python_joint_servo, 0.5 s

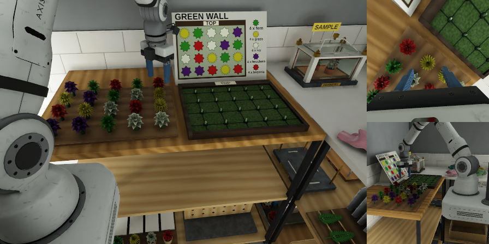R joints 24 33 103 0 44 18, 548 -223 117, 1 -1 -100, -68 -74 0, 68. Torso joints 512. Base. Camera -199 -246 499, 78 -7 -62, -8 -100 2
arm.servo_j([0.427, 0.573, 1.792, -0.006, 0.767, 0.321])
arm.gripper.move(0.068)
torso.move(0.512)
base.move(0.000, 0.000, 0.000)

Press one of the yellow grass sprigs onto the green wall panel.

arm.servo_j([0.429, 0.608, 1.795, 0.003, 0.734, 0.313])
